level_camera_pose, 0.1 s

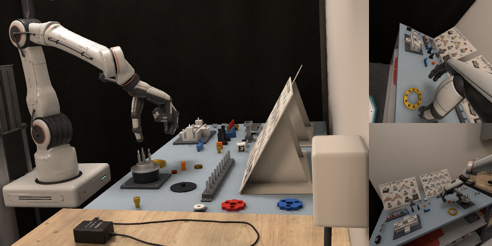R -131 303 1459, 1 100 0, 80 -1 60, 100, tips 22 7 177, 33 127 178, 8 128 178, -14 57 94, -30 55 85. Base. Camera 424, -2 19 98, 100 9 0
R467576615501600500580499560100t500500500i500500500m500500500r500500500l500500500 B500500500

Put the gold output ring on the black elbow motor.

R467583617501600503571497570100t500499500r500500501
